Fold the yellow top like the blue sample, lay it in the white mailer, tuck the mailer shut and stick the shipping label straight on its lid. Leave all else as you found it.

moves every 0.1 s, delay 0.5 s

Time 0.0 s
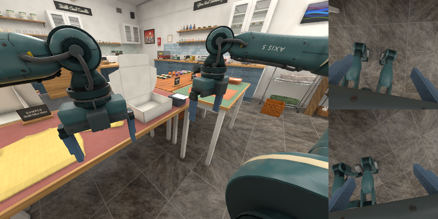C529 R535551332500600500586500552110e601508298 L463557299500600500586501551110e404511256 E469528

hold
E510501
E534505
E568509
E600514
E620516
E624517
E611515
E583511
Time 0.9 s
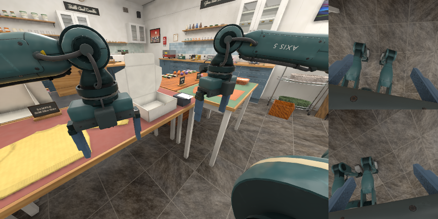C530 R547551327500600500591500541110e609508286 L472556303500600500591501541110e408511267 E476529

hold
hold
hold
hold
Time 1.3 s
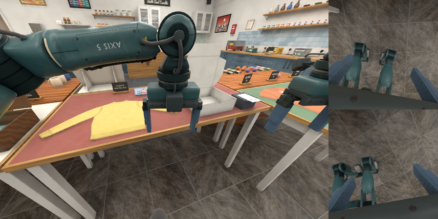C534 R590549291500600500600500492110e624506225 L513555306499600500600501491110e439509307 E505533

hold
hold
hold
B502501501
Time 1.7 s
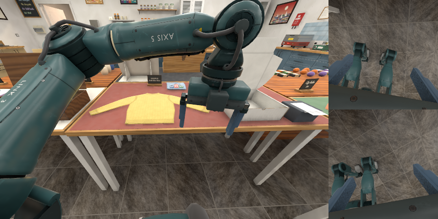C535 R600549275500600500597500475110e622506204 L526554303499600500597501475110e453509315 E514534

B508503505
B519507511
B531511517
B541515522
B549518527
B556520530
B560522533
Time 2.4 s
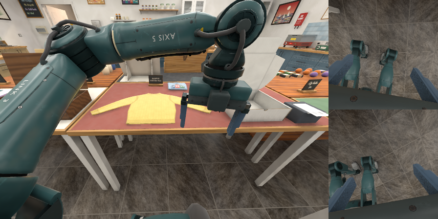C535 R600549275500600500597500475110e622506207 L526554303499600500597501475110e453509317 E514534

B561523534
B560523533
B557521531
B552519529
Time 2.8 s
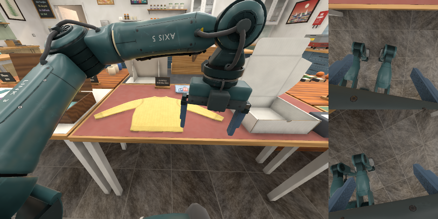C535 R600549275500600500597500475110e622506209 L526554303499600500597501475110e452509319 E514534

B545517526
B536513521
B526509515
B515505508
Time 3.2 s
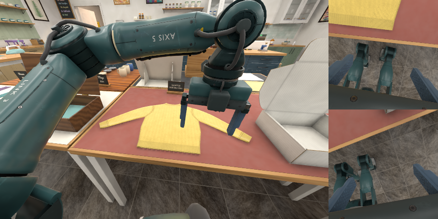C535 R600549275500600500597500475110e622506209 L526554303499600500597501475110e452509318 E514534

hold
hold
hold
hold
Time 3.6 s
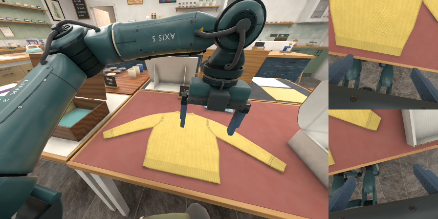C535 R600549275500600500597499475110e622506206 L526554303500600500597500475110e453509316 E514534

hold
hold
E500501
E488513
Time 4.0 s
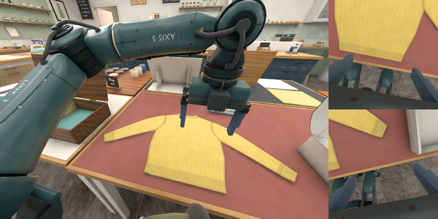C535 R600549275500600500597500475110e622506204 L526554303499600500597501475110e453509316 E514534

E466535
E446554
E443557
E460540
hold
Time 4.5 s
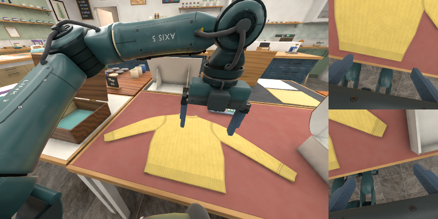C535 R600549275500600500597500475110e622506205 L526554303499600500597501475110e453509315 E514535

hold
hold
hold
hold
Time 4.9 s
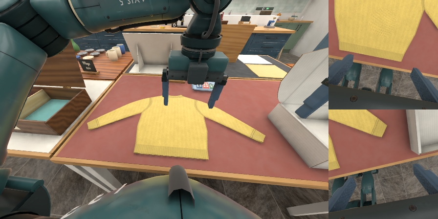C547 R588544297500600500600500495110e624501232 L510549309499600500600501495110e436504306 E503546

hold
R500501503500501500500 L494500501500499500500
R499502505500503500492 L486500501500497500494
R499503508500504500500 L478500502500496500500
R499504511500505500489 L472501503500495500488
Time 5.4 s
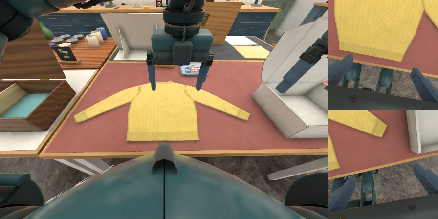C549 R585543301500600500600500500110e624500238 L506549310499600500600501500110e433503304 E500549

R499506514500507500500 L465501505500493500500
R498508516500508500492 L458502506500492500493
R498509516500509500500 L455503506500492500500e459505486
R498510515500509500492 L455503505500491500494
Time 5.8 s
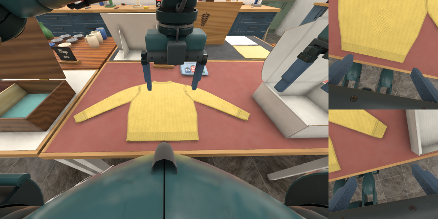C549 R584544303500600500600500497102e623499240 L501549310500600500600500503104e428504303 E500549

R499512514500508500500 L456503505500491500500
R499512514501508500493 L456505506500491501493
R499513513501509500500 L456506507500491501500
R500513512500509500493 L456506506500491500493
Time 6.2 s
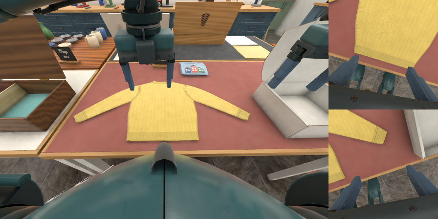C549 R584547310500600500599500485086e620495244 L484550312500600500599500514091e411506299 E500549

R500514511500508500500 L456507506500491500500e469510476
R500515511500508500494 L456508507500491501492
R500515510500508500500 L457508507500491501500
R500515509500509500494 L457510507500490500493
